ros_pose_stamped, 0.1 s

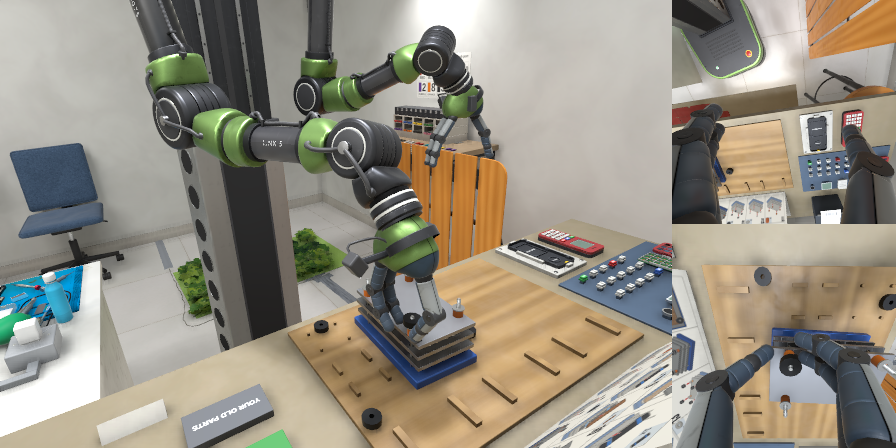R 578 -133 107, 0 0 -100, -99 10 0, 24, tips 0 -20 145, 12 20 147, -12 23 147. L 370 319 222, 0 1 -100, 44 90 0, 126, tips 0 75 145, 12 -74 147, -12 -74 147. Base. Camera 857 -473 429, -71 60 -37, 66 75 -7
right_pose: {position: {x: 0.5785, y: -0.1330, z: 0.1066}, orientation: {x: 0.669, y: -0.743, z: -0.002, w: 0.000}}
right_gripper: {position: 0.0238}
right_thumb: {thumb_x: 0.0000, thumb_y: -0.0197, thumb_z: 0.1450}
right_index: {index_x: 0.0115, index_y: 0.0195, index_z: 0.1469}
right_middle: {middle_x: -0.0115, middle_y: 0.0229, middle_z: 0.1471}
left_pose: {position: {x: 0.3698, y: 0.3192, z: 0.2223}, orientation: {x: -0.228, y: -0.974, z: -0.003, w: 0.001}}
left_gripper: {position: 0.1261}
left_thumb: {thumb_x: 0.0000, thumb_y: 0.0752, thumb_z: 0.1454}
left_index: {index_x: 0.0115, index_y: -0.0741, index_z: 0.1465}
left_middle: {middle_x: -0.0115, middle_y: -0.0741, middle_z: 0.1465}
base: {forward: 0.0000, left: 0.0000, turn_left: 0.000}

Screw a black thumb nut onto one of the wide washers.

right_pose: {position: {x: 0.5869, y: -0.1116, z: 0.1069}, orientation: {x: 0.669, y: -0.743, z: 0.000, w: 0.000}}
right_gripper: {position: 0.0228}
right_thumb: {thumb_x: 0.0000, thumb_y: -0.0207, thumb_z: 0.1460}
right_index: {index_x: 0.0115, index_y: 0.0193, index_z: 0.1470}
right_middle: {middle_x: -0.0115, middle_y: 0.0194, middle_z: 0.1459}
left_pose: {position: {x: 0.3709, y: 0.3197, z: 0.2217}, orientation: {x: -0.228, y: -0.974, z: -0.002, w: 0.001}}
